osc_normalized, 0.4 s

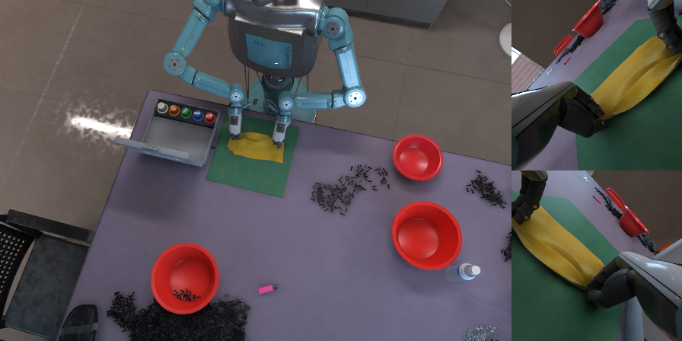R 427 -68 21, 2 0 -100, 99 10 2, 0, tips 15 37 124, 21 51 125, 4 51 124. L 409 119 21, 2 0 -100, -100 -10 -2, 1, tips 16 -37 124, 21 -53 125, 4 -54 125. Base. Camera 1099 315 1800, -28 -13 -95, -29 95 -5

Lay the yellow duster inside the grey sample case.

[-0.003, 0.000, 0.025, 0.000, 0.000, 0.000, 1.00, 0.000, 0.012, -0.004, 0.003, -0.007, -0.004, 0.001, -0.009, 0.000, 0.003, 0.005, 0.033, 0.000, 0.000, 0.000, 1.00, 0.004, -0.010, -0.004, -0.001, 0.007, -0.002, 0.000, 0.007, -0.003, 0.000, 0.000, 0.000]
